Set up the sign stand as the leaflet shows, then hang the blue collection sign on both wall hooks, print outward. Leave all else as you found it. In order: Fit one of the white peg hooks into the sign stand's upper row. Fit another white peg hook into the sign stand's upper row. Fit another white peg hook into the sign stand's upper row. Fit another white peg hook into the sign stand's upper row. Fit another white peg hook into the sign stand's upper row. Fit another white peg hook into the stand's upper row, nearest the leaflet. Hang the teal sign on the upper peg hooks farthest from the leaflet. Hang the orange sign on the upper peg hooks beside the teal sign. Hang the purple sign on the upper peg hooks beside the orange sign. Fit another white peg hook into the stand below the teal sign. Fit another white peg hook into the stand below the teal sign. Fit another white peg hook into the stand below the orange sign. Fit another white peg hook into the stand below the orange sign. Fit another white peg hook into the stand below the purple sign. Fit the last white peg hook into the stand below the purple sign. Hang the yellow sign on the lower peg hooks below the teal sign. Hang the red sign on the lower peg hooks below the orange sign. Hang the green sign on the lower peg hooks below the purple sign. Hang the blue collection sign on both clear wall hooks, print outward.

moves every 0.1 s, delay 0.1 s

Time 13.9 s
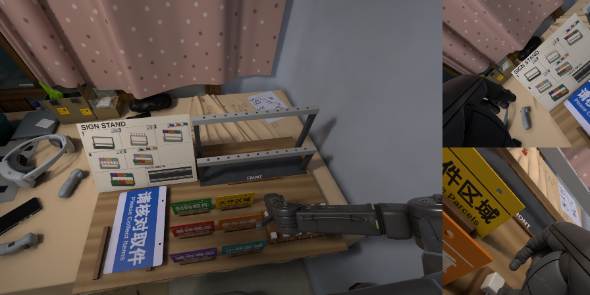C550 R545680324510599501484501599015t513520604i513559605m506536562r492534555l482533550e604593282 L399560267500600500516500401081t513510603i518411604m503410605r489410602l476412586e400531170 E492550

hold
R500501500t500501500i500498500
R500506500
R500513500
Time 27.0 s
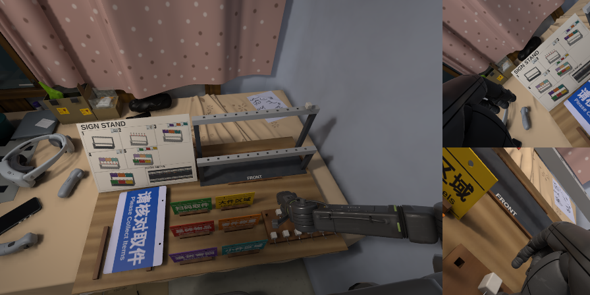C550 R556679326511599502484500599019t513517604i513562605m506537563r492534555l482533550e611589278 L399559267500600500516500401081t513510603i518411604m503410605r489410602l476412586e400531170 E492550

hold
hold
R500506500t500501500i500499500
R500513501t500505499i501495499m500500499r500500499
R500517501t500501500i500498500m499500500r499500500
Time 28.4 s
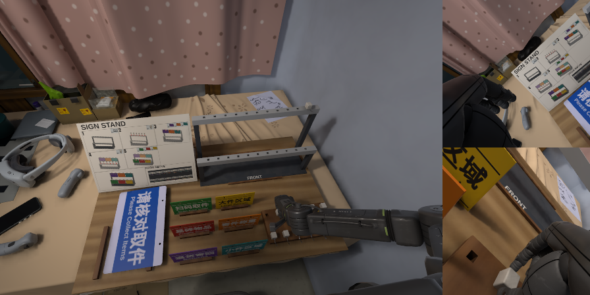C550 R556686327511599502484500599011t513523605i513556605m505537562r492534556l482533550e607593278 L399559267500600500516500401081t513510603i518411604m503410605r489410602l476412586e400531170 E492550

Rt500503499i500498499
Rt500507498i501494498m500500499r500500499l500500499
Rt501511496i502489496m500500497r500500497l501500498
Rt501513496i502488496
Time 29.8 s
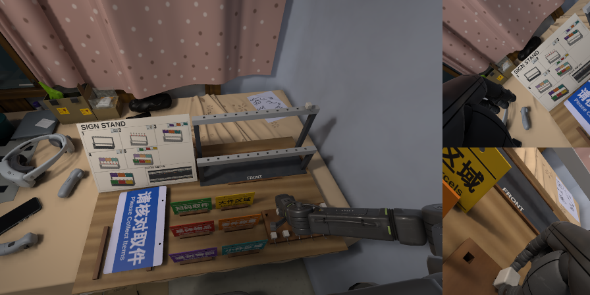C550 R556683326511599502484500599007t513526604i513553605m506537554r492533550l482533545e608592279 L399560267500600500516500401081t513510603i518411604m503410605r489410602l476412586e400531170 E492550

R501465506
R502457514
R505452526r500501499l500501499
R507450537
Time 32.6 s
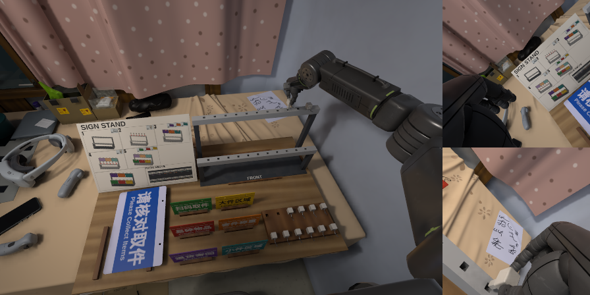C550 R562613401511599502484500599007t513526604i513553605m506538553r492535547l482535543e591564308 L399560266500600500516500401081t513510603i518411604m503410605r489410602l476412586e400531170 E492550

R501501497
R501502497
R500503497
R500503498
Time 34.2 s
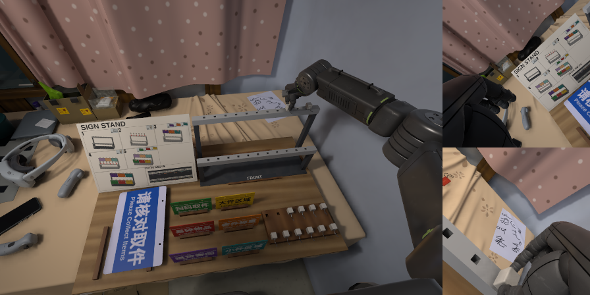C550 R562619401511599502484500599008t513525604i513554605m506538553r492536547l482535543e591566308 L399560266500600500516500401081t513510603i518411604m503410605r489410602l476412586e400531170 E492550

Rt500498500i501502500
Rt500498500i500502500
Rt500494500i500506500m500500501r500500501l500500501
Rm500499505l500499503
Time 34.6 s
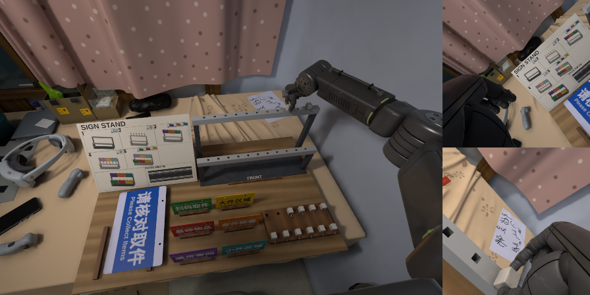C550 R562619400511599502484500599012t513523604i513557605m506538553r492535547l482535543e591566308 L399560266500600500516500401081t513510603i518411604m503410605r489410602l476412586e400531170 E492550

Ri500503500m500498506r500499505
R500499499t500498500i500501500m500499506l500498504
R500498499m500500505l500500503
R500492499
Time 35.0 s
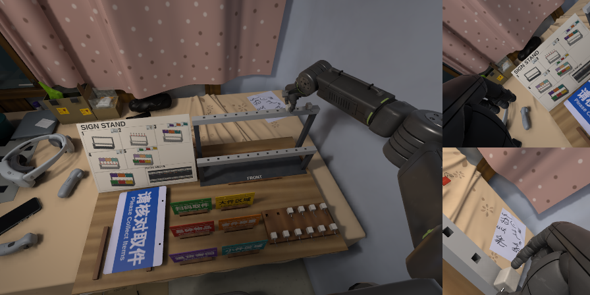C550 R562619400511599502484500599018t513518604i513561605m506536559r492534552l482533547e591566308 L399560266500600500516500401081t513510603i518411604m503410605r489410602l476412586e400531170 E492550

R501484497r500500503l501500503
R502477487
R503476474m500500501l500500501
R506487458l500499500e537490475
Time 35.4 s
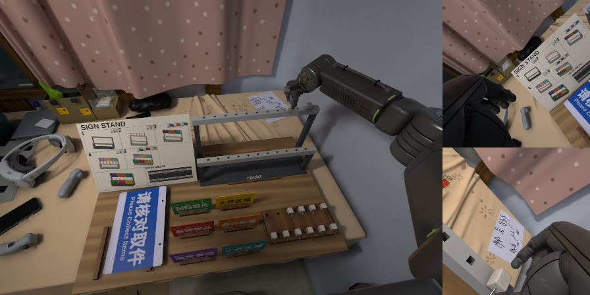C550 R563615399511599502484500599018t513518604i513561605m506537562r492534554l482533550e593565307 L399560266500600500516500401081t513510603i518411604m503410605r489410602l476412586e400531170 E492550

R507503447
R506521444
R504535446
R502543450
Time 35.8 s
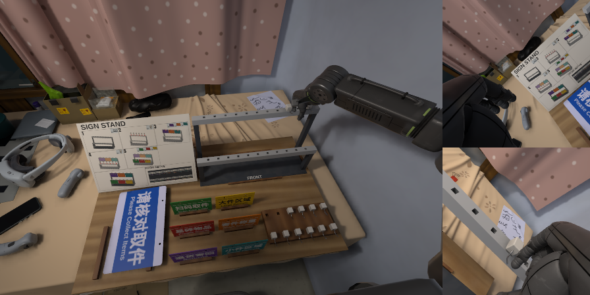C550 R565616382511599503485499599018t513518604i513561605m506537562r492534555l482532550e606563298 L399559266500600500516500401081t513510603i518411604m503410605r489410602l476412586e400531170 E492550

R501546452
R500547453
R500546453
R501546453
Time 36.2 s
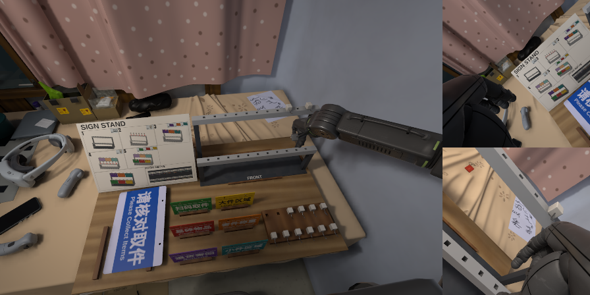C550 R566632365511599502485499599018t513518604i513561605m506537562r492534555l482532550e613567288 L399559267500600500516500401081t513510603i518411604m503410605r489410602l476412586e400531170 E492550

R501546453
R500546453
R500546453
R500546454
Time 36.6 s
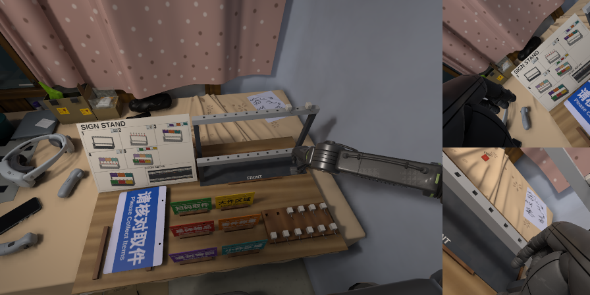C550 R566648349511599502485500599018t513518605i513561605m506537562r492534555l482532550e617571282 L399559267500600500516500401081t513510603i518411604m503410605r489410602l476412586e400531170 E492550

R501545455e502512488
R501542459
R501539466
R500538476
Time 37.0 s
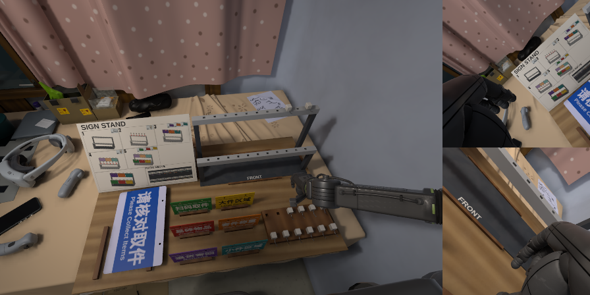C550 R567664334511599502485500599018t513518605i513561605m506537562r492534555l482532550e618576277 L399560267500600500516500401081t513510603i518411604m503410605r489410602l476412586e400531170 E492550

R500536484
R500532490
R500525495
R500515498
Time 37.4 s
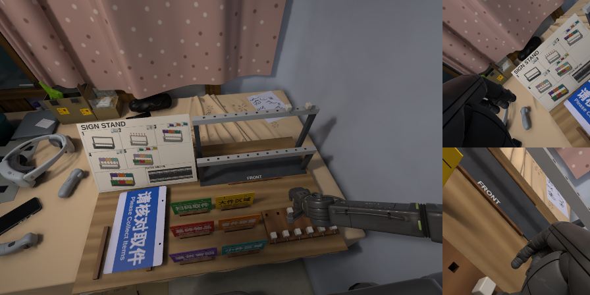C550 R567677329511599502484500599018t513518605i513561605m506537562r492534555l482532550e616583276 L399560267500600500516500401081t513510603i518411604m503410605r489410602l476412586e400531170 E492550

hold
hold
hold
R500506499t500502500i500498500
R500513499t500505499i500496499
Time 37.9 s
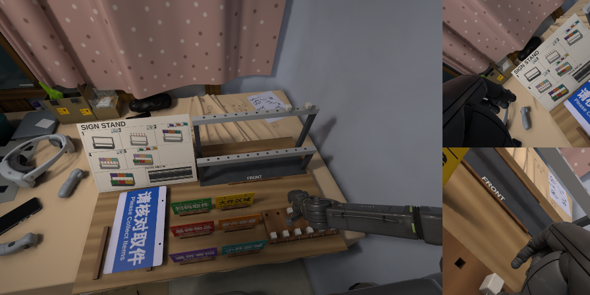C550 R567679328511599502484500599018t513518605i513561605m506537562r492534555l482532550e614585276 L399560267500600500516500401081t513510603i518411604m503410605r489410602l476412586e400531170 E492550

R500519499t500502500i500498500
R501518499t500504499i500497499
R500512499t500499500i500501500
hold
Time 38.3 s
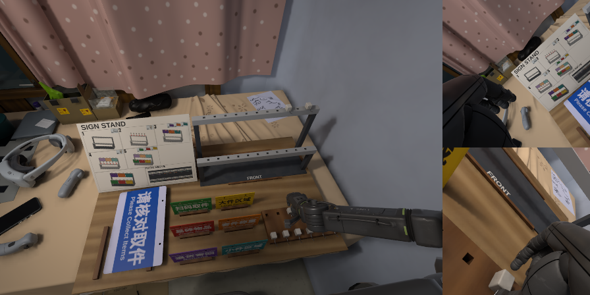C550 R567685328511599502484500599014t513521604i513558605m506537562r492534555l482532550e612589276 L399560267500600500516500401081t513510603i518411604m503410605r489410602l476412586e400531170 E492550

R500501499
R500500499t500501501i500499501
Rt500504501i500497501
Rt500504500i500496500
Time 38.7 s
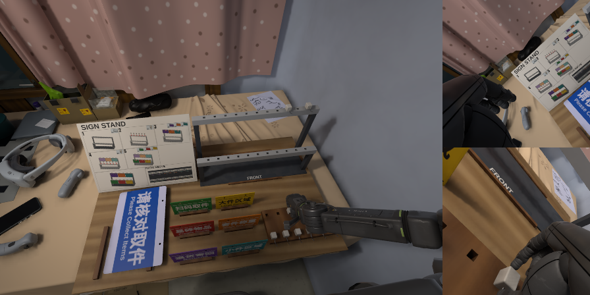C550 R567686328511599502485500599015t513520604i513559605m506537562r492534555l482532550e612590276 L399560267500600500516500401081t513510603i518411604m503410605r489410602l476412586e400531170 E492550

Rt500505500i500494500
Rt500506500i500494500
Ri500497500
Rt500503499i500496499
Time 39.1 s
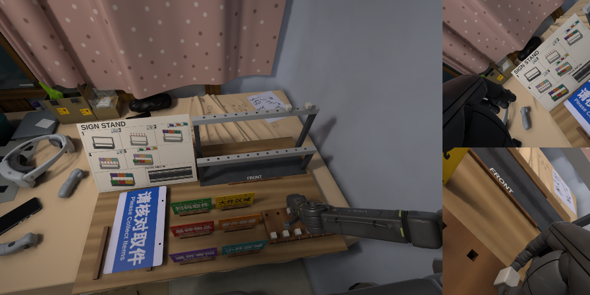C550 R567686328511599502485500599008t513525605i513555606m506537562r492534555l482532550e612590276 L399560267500600500516500401081t513510603i518411604m503410605r489410602l476412586e400531170 E492550

Rt501507497i501492497m500500498r499500499l500501499
Rt501511496i502487496m500500497r500500497l501500498
Rt501512496i502488496
Rt501513496i502488496m500500497l501500498
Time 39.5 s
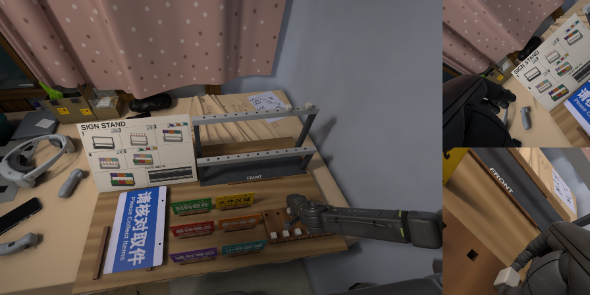C550 R567687328511599502485500599007t513525604i513553605m506537561r492534554l482533549e612590276 L399560267500600500516500401081t513510603i518411604m503410605r489410602l476412586e400531170 E492550

Rm500500497r500500498l500500498
Rr500500498l500500498
Rm500500497r499500498l500500498
hold
Rm500500497r500500498l500501498
R500499500
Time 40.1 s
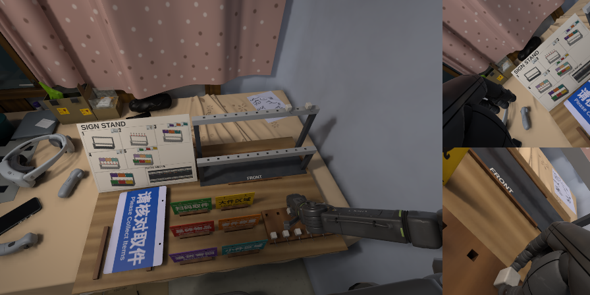C550 R567687328511599502485500599007t513525604i513553605m506537556r492533550l482533545e612590276 L399560267500600500516500401081t513510603i518411604m503410605r489410602l476412586e400531170 E492550

R500493500
R500486499m500501498r500501499l500501499e506490502
R501479499e509484502
R501474500
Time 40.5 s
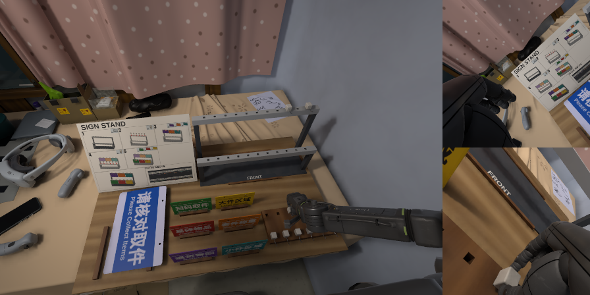C550 R567684328511599502484500599007t513526604i513553605m506537554r492534549l482534544e612588276 L399560267500600500516500401081t513510603i518411604m503410605r489410602l476412586e400531170 E492550

R498466505
R495457513r499501499l500501499
R491452524
R487450534
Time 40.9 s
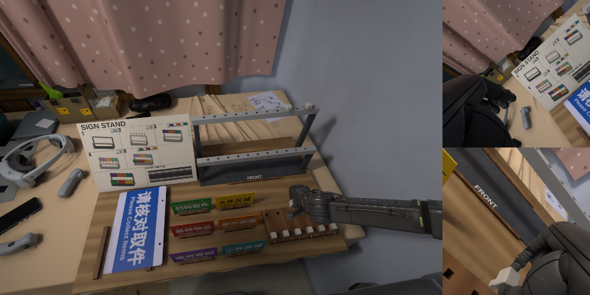C550 R566673330511599502485500599007t513526604i513553605m506538552r492535548l482535543e616582277 L399559267500600500516500401081t513510603i518411604m503410605r489410602l476412586e400531171 E492550

R484450541
R483450544
R483450544
R484449543e489486524
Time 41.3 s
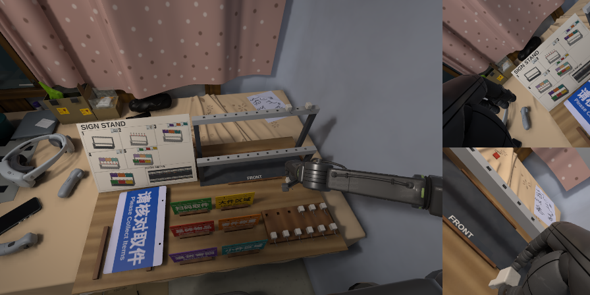C550 R560653345511599502485500599007t513526604i513553605m506538552r491535547l482535543e615576281 L399559267500600500516500401081t513510603i518411604m503410605r489410602l476412586e400531170 E492550

R484449543e488486524
R484449543e485485526
R484449543
R484448543
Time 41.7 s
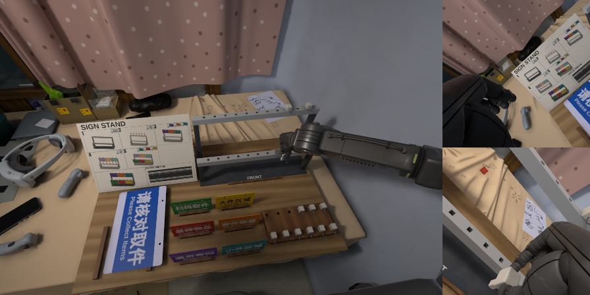C550 R554636361511599501484500599007t513526604i513553605m506538552r491535547l482535543e611572290 L399560267500600500516500401081t513510603i518411604m503410605r489410602l476412586e400531170 E492550

R484449543
R484449544
R484454546
R485460549
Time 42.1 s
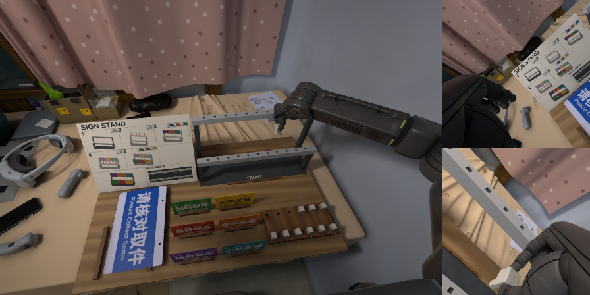C550 R548618376511599501484501599007t513526604i513553605m506538552r491535547l482535543e603567299 L399560266500600500516500401081t513510603i518411604m503410605r489410602l476412586e400531170 E492550

R487475550e462489528
R490490547
R494504535
R498511521
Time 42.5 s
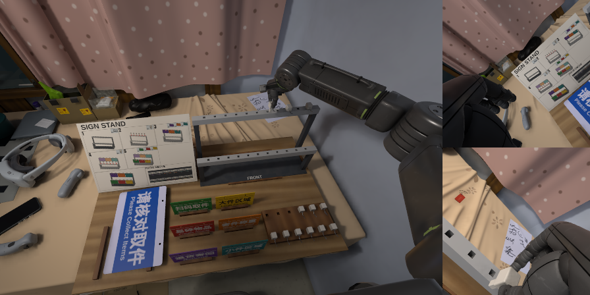C550 R543610392510599501484501599007t513526604i513553605m506538552r491535547l482535543e590563309 L399560266500600500516500401081t513510603i518411604m503410605r489410602l476412586e400531170 E492550

R500510509
hold
hold
hold
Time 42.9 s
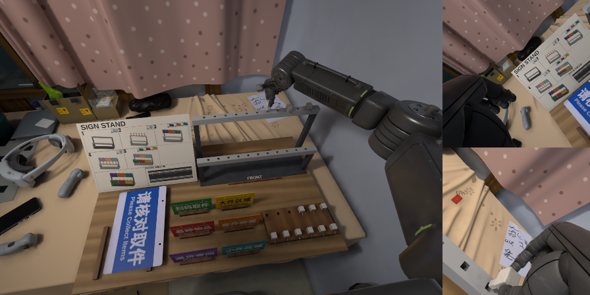C550 R542613397511599501484500599007t513526604i513553605m506538552r491535547l482535543e584564311 L399560266500600500516500401081t513510603i518411604m503410605r489410602l476412586e401531170 E492550

hold
R501500499
R502502498
R502503498
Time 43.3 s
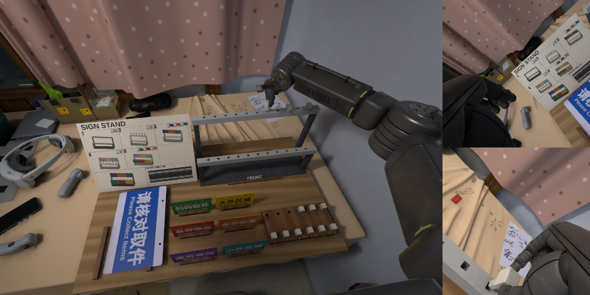C550 R542613398511599502484500599007t513526604i513553605m506538552r491535547l482535543e584564311 L399560266500600500516500401081t513510603i518411604m503410605r489410602l476412586e400531170 E492550

R502504498
R501503499
R501503499
R500503499
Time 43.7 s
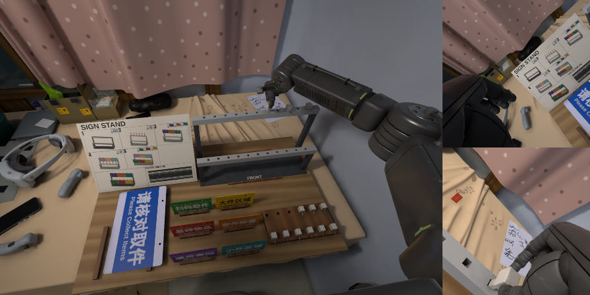C550 R543615397511599502484500599007t513526604i513553605m506538552r491535547l482535543e585565311 L399560266500600500516500401081t513510603i518411604m503410605r489410602l476412586e400531170 E492550

R500503499
hold
hold
hold
